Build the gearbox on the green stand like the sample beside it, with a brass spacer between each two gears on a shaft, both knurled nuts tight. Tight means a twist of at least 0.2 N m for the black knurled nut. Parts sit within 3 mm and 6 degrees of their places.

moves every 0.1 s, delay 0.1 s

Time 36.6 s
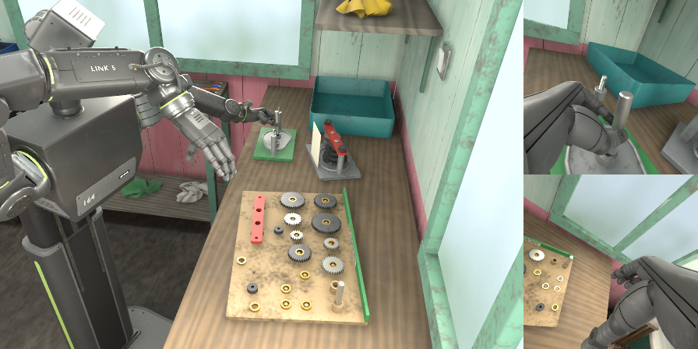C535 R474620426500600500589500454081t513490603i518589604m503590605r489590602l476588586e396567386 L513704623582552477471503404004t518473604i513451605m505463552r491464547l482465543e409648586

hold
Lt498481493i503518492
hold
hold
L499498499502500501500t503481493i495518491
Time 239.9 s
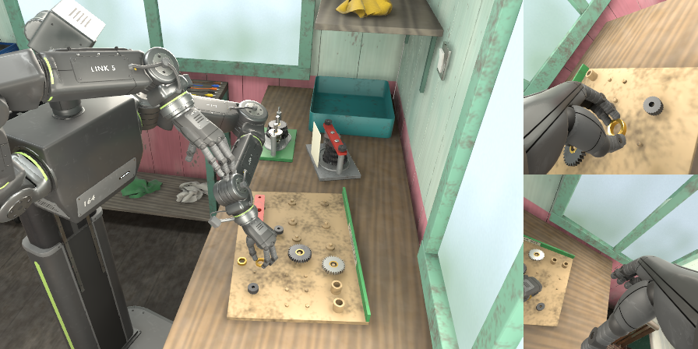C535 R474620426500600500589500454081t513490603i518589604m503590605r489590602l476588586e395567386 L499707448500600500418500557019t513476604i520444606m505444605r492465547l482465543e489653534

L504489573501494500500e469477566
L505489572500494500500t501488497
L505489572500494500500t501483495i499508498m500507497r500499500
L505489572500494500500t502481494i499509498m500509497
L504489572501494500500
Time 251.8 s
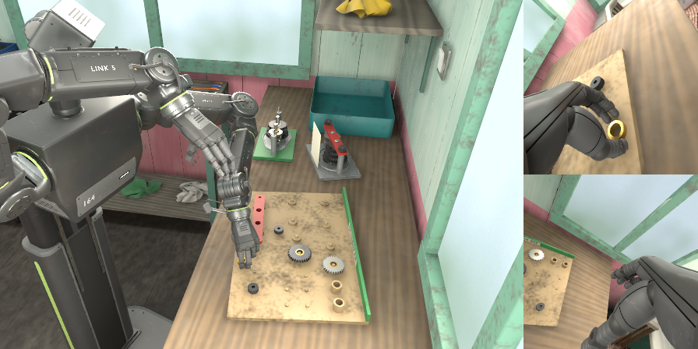C535 R474620426500600500589500454081t513490603i518589604m503590605r489590602l476588586e396567386 L486718456500600500466500594028t512481604i520440606m505440605r492466556l482467550e481654550

Lt500496500m500505500
Lt501500500i500501500m500501500
Lt501487497i499507498m500506498r500500499l500500499
Lt502475491i498512496m500511495r500500497l500500498
Lt502473489i498513495m500513494l501500498
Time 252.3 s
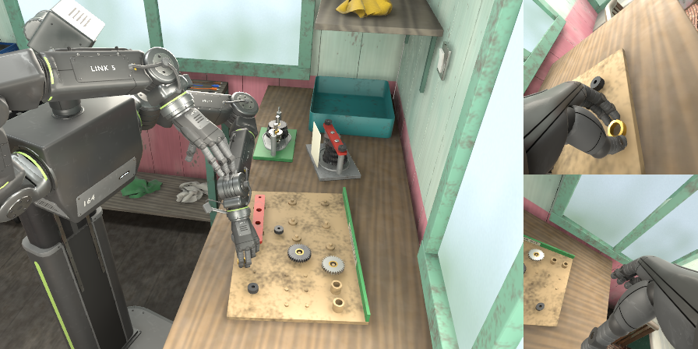C535 R474620426500600500589500454081t513490603i518589604m503590605r489590602l476588586e396567386 L486718456500600500466500594021t513478604i520445605m505444605r492466556l482467550e481654550

L499496500t502476491i498513496m499514495l501500498
L499492500t502479492i498511496m499513495r500500498l501500498
L499485503t502481494i498510497m499511496r500500498
L500479507500499500500t502484495i499508498m500509497r500500498l500500498
L502479518500497500500t501487496i499506498m501507497r500500498l500500498
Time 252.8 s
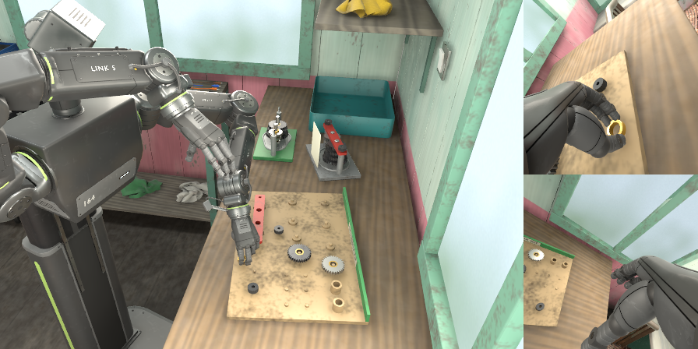C535 R474620426500600500589500454081t513490603i518589604m503590605r489590602l476588586e396567386 L486716456500600500466500594018t512476604i520446605m504445605r492466551l483467547e481653550

L504482530500494500500t501490497i499505499m501506498r500500498
L507485545500491500500t500492498i499504499m501505498r500500498l500500498
L509487556500489500500t500493498m500505498r500499498l500499498
L510487565500488500500t501491498m500506498
L510486568500487500500
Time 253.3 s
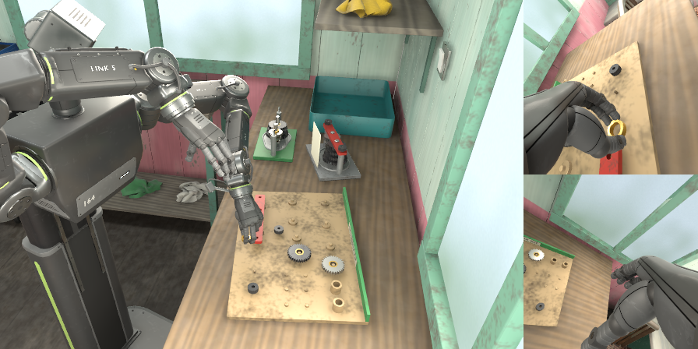C535 R474620426500600500589500454081t513490603i518589604m503590605r489590602l476588586e396567386 L489709471500600500456500590020t512477604i520446605m505444605r492466548l482466544e474646563

L511485570500487500500t501489497r499499499l500499499
L511485570500487500500i500505499
L511485570501487500500e444467532
L511485570501487500500r500499499e444471525
L511485570501486500500
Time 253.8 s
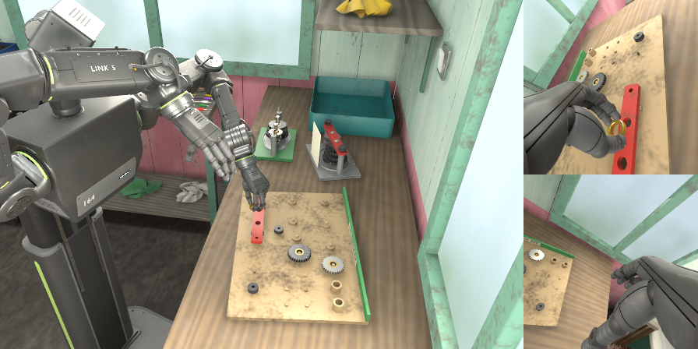C535 R474620426500600500589500454081t513490603i518589604m503590605r489590602l476588586e396567386 L493704497500600500442500582019t513477604i521446605m505444605r491465547l482465543e453632580

L511485571500486500500
L511485571500486500500t500491498i499504499
L511485571500487500500e459474505
L512485571501487500500e464480503
L511485570501487500500t501491498e465487503
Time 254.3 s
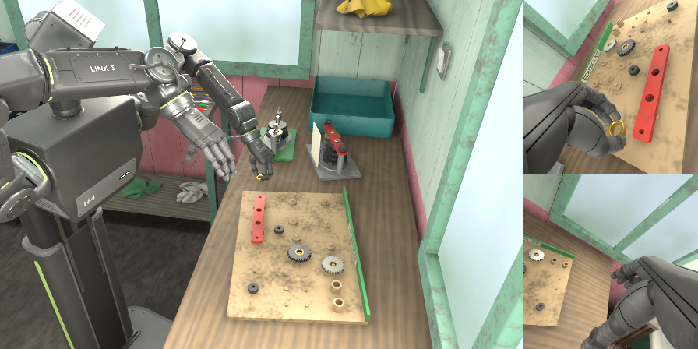C535 R474620426500600500589500454081t513490603i518589604m503590605r489590602l476588586e396567386 L498698529500600500427500568020t512477604i521446605m505444605r492464547l482465542e433620586

L511485571500487500500i499503499e470495502
L511484570500487499500m500505498e473502502
L511485571500487500500t501492498e477505502
L511485570500486500500t501491498e481509502
L511485571501486500500t501490498i499504499
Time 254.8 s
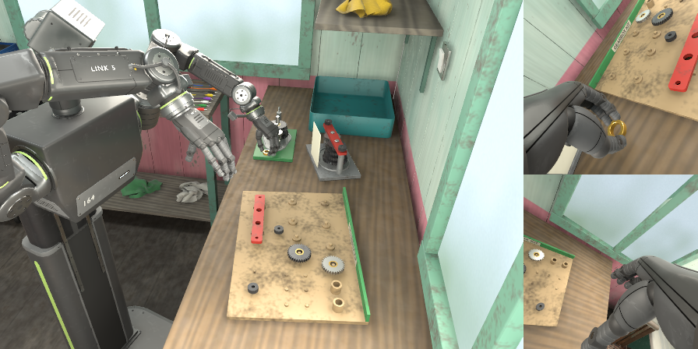C535 R474620426500600500589500454081t513490603i518589604m503590605r489590602l476588586e396567386 L503693554500600499416500555020t513477604i520446605m506444605r492464547l482465542e420618587

L511486570501486500500m499506498
L511489571501487500500t501490497
L511492571501487500500
L511495571501487499500
L511498571501486499500
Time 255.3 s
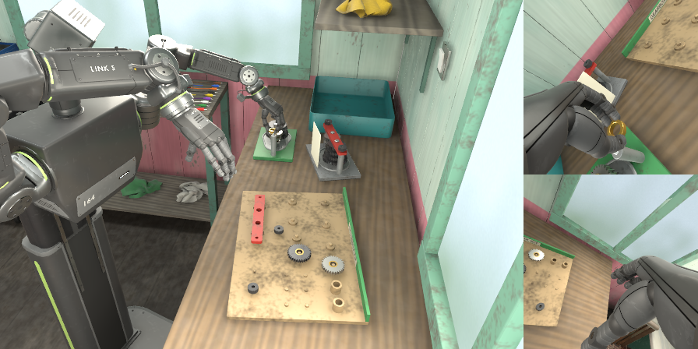C535 R474620426500600500589500454081t513490603i518589604m503590605r489590602l476588586e396567386 L509688586500600499407500537019t513477604i520446605m505444605r492464547l482465542e417622588

L511500571501486500500t500489497i499505498
L511501569501487500500t500488497m500507498
L510502561501489500500i499506498m500507497
L508502551501490500500t501486496m500508497
L505504536501493500500t501485496
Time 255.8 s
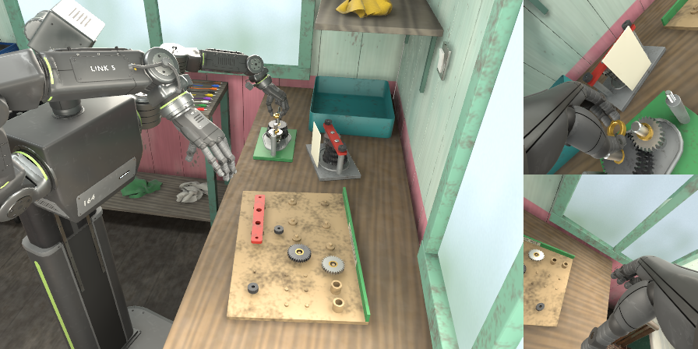C535 R474620426500600500589500454081t513490603i518589604m503590605r489590602l476588586e396567386 L513688614500600499402500520019t512477604i520446605m505445605r492464547l482465542e426628588

L503505524501495500500
L502504512
L501502505
L499500501501499500500t501487496
hold
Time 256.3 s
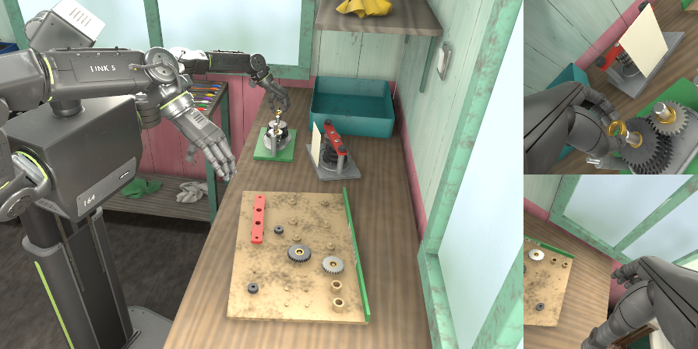C535 R474620426500600500589500454081t513490603i518589604m503590605r489590602l476588586e395567386 L515690622500600499401500514019t512476604i520446605m505445605r492464547l482465542e432632587

hold
L499499499m500507497
L499500499
L498502500i499505499
L497504500
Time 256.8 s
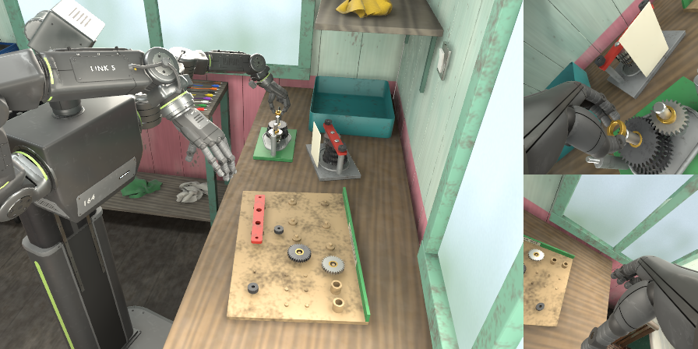C535 R474620426500600500589500454081t513490603i518589604m503590605r489590602l476588586e396567386 L515690622500600500401500514019t512476604i520446605m504445605r492464547l482465542e432631587

L497505500
L498505499
L498506499
L498506499t500488497
L498506499
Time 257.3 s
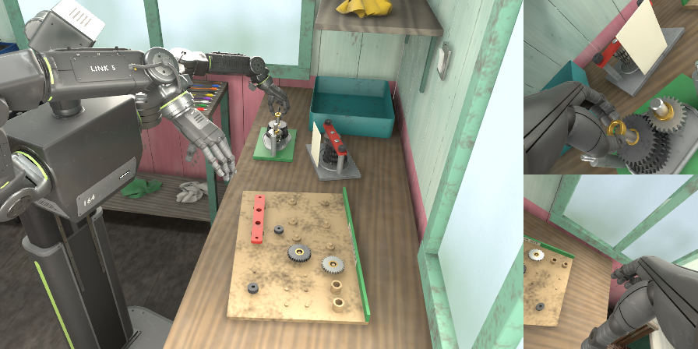C535 R474620426500600500589500454081t513490603i518589604m503590605r489590602l476588586e396567386 L514693622500600500401500514019t512476604i520445605m504444605r492464547l482465542e432632587

L499504499
hold
hold
hold
L498507499
L497515499
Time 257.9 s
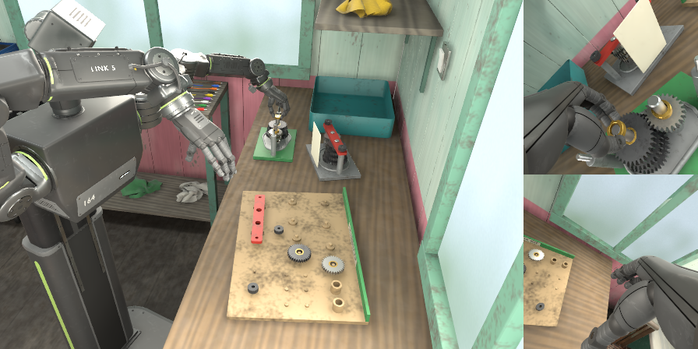C535 R474620426500600500589500454081t513490603i518589604m503590605r489590602l476588586e396567386 L515695622500600500401500514019t512477604i520446605m504445605r492464547l482465542e433633587

L497519499
L498517499
L498511500
hold
hold
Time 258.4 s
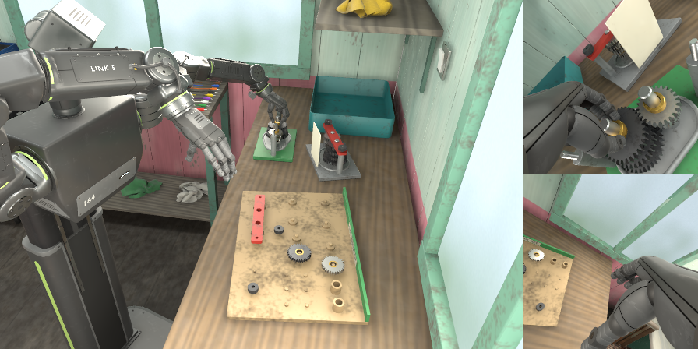C535 R474620426500600500589500454081t513490603i518589604m503590605r489590602l476588586e396567386 L514701622500600500401500514019t512477604i520446605m504445605r492464547l482465542e434635587

hold
L499499499
hold
Lt500494499i500502500m500503499
Lt500499500i500500501m500501500
L498498499t500501500i500499500m500499500
L498497499t500501500i500498500m500498500
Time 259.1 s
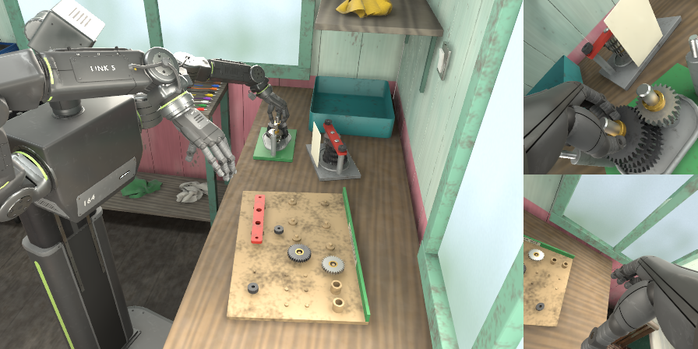C535 R474620426500600500589500454081t513490603i518589604m503590605r489590602l476588586e396567386 L514702622500600500401500514020t512477604i520446606m504444605r492464547l482465542e434636587

L499491499t500502500i500497500m500498500
L499481498t500502500i500497500m500497500
L499472492t501508500i500491500m500492500r500501503l500501503
L499467481t501513500i500486500m500487500
L501469467500501500500t501517500i500483500m501483500r500502506l500501505
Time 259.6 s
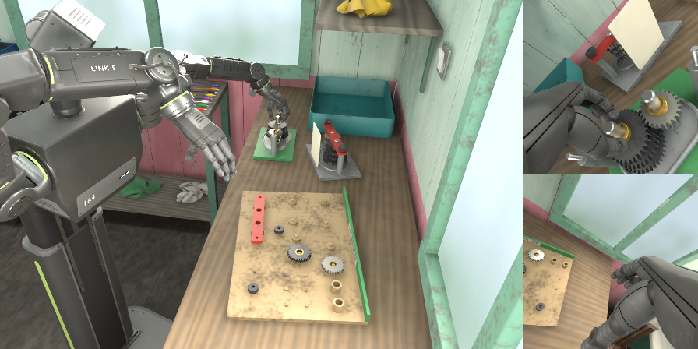C535 R474620426500600500589500454081t513490603i518589604m503590605r489590602l476588586e396567386 L514697622500600500401500514029t512481605i520440606m504439605r492464547l482465543e432634587

L502476453500502500500t500517500i500483500m501483500l500501503
L503484441m501489500r500500503
L504491433500502499500r500500502l500500501
L504495428499502499500r500500502l501500501
L504498425499503499500l501500501e501473496
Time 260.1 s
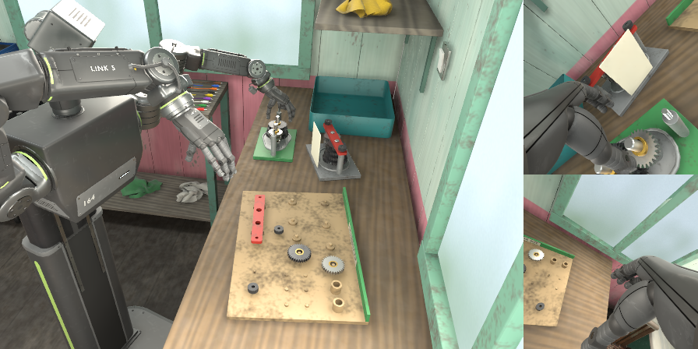C535 R474620426500600500589500454081t513490603i518589604m503590605r489590602l476588586e396567386 L516688604500600501401499515071t512502605i520419606m506419605r492466553l481467548e425625588

L504501424499503500500l501500501e508474495
L503504424r500500501l500500501
L503506424499502500500l500500501
L503509424499503500500
L504510424
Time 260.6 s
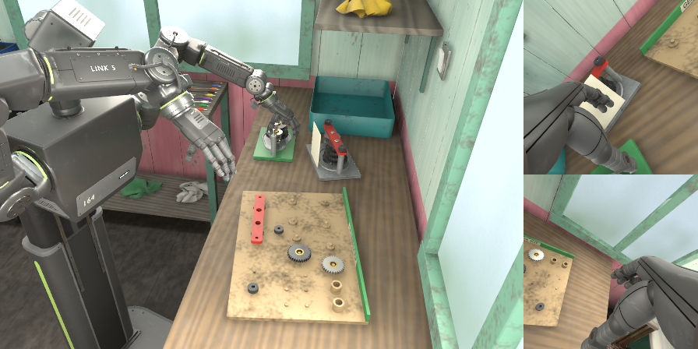C535 R474620426500600500589500454081t513490603i518589604m503590605r489590602l476588586e396567386 L518689574500600501402500518072t512503605i520418606m506418605r492466555l482467549e428614586

L504512425499503500500
L504512426e529521498
L504511426499502499500e532530497
L504511426
L504510426499502499500
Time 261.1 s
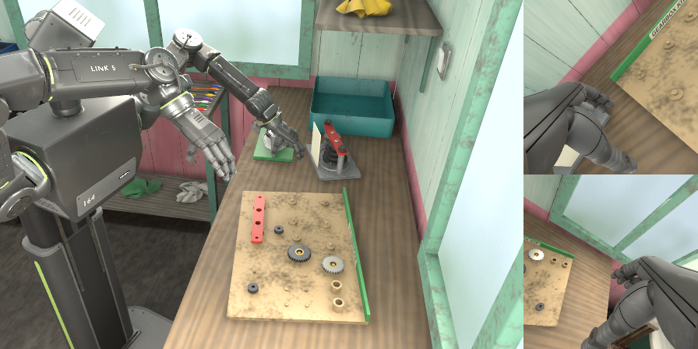C535 R474620426500600500589500454081t513490603i518589604m503590605r489590602l476588586e396567386 L520694544499600501402499522072t512503605i520418606m506418605r492466556l482467550e439618584

L504511426500502499500
L504511426500502499500
L504511426500502499500
L504511426500502500500
L503511426499502500500
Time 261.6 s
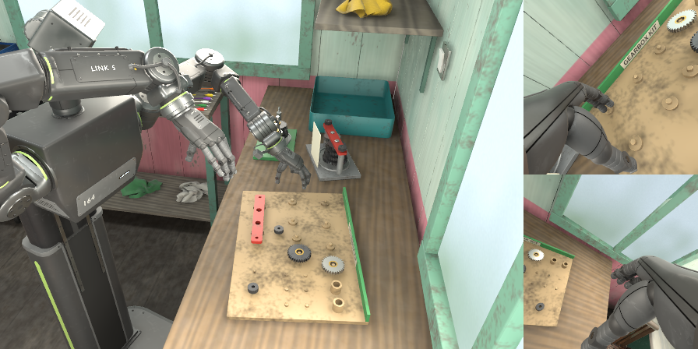C535 R474620426500600500589500454081t513490603i518589604m503590605r489590602l476588586e396567386 L522698517500600500403500524072t512503605i520418606m506418605r492466556l482467550e457632578

L503511426499502500500
L503511427500502500500
L504511426500503499500
L504510429e536531445
L503509434500502499500
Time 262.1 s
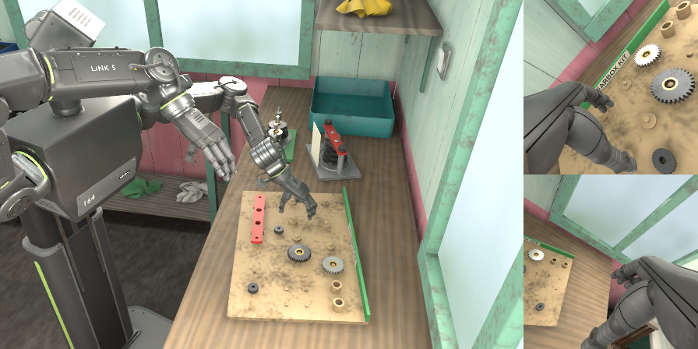C535 R474620426500600500589500454081t513490603i518589604m503590605r489590602l476588586e396566386 L524704484499600500404499527072t512503605i520418606m506418605r492466556l482467550e475648561

L502508444
L501506456500502500500
L500504470
hold
hold
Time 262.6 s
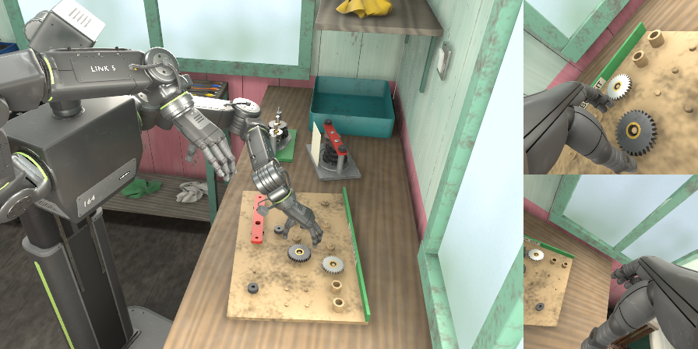C535 R474620426500600500589500454081t513490603i518589604m503590605r489590602l476588586e395567386 L526707463499600501405499530072t512503605i520418606m506418605r492466556l482467550e484656543

hold
hold
L499506500
L499513501
L498519501
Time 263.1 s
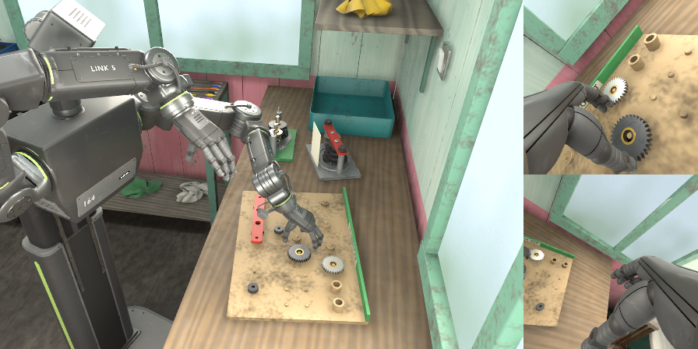C535 R474620426500600500589500454081t513490603i518589604m503590605r489590602l476588586e395567386 L526708461500600500405500530072t512503605i520418606m506418605r492466556l482467550e485657542

L498521501
L498519501
L499516501
hold
hold
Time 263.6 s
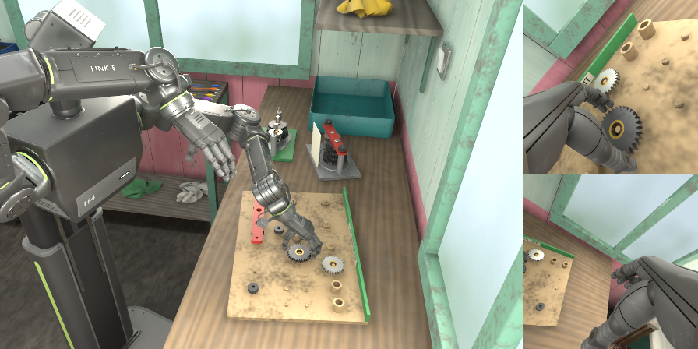C535 R474620426500600500589500454081t513490603i518589604m503590605r489590602l476588586e396567386 L526716462499600500405499530072t512503605i520418606m506418605r492466556l482467550e483660542

L499501499
hold
hold
hold
Lt500495500i500503500m500505500
Lt500490500i500509500m500511500
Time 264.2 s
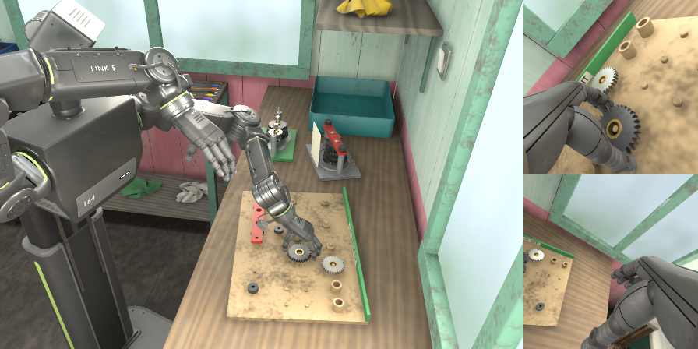C535 R474620426500600500589500454081t513490603i518589604m503590605r489590602l476588586e396567386 L526717462500600500405500530072t512503605i520419606m506418605r492466556l482467550e483661541

Lt500489500i500510500m500512500
Lt500491500i500509500m500505500
Lt501495500i500499500m500503499
Lt502477498i499507500m500511498r500500498l500500499
Lt503462492i498516499m499519496l501500498
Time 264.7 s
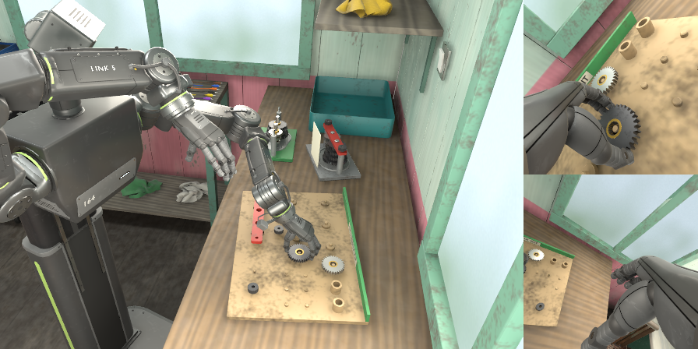C535 R474620426500600500589500454081t513490603i518589604m503590605r489590602l476588586e396567386 L526717462500600500405500530056t512495605i520427606m506427605r492466556l482467550e483661541

L499498500t503458488i498520498m499522494r500500497
Lt503458487i498522497m500524494l501500498
Lr500500498l500500498
Lr500500498l500500498
Lt502462489i498520497m500523494r500500498l500500498
